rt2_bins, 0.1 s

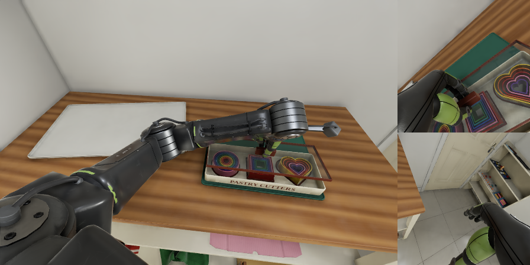R 330 -484 270, 1 0 -100, 87 -49 1, 96, tips 15 -12 123, 21 106 124, 4 106 125, -13 107 122, -28 104 102. L 515 46 85, -6 -2 -100, -93 -36 6, 10, tips 15 -35 124, 23 -60 125, 6 -59 125, -10 -43 56, -22 -42 51. Base. Head 30 44. Camera 93 38 522, 62 36 -69, 50 -87 0

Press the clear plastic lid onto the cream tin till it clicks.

0 128 128 128 128 128 128 0 128 128 128 128 128 128 128 128 128 128 128 128 128 128 128 127 127 127 127 128 128 255 128 128 128 128 128 128 128 128 128 128 128 128 128 128 128 128 128 128 128 128
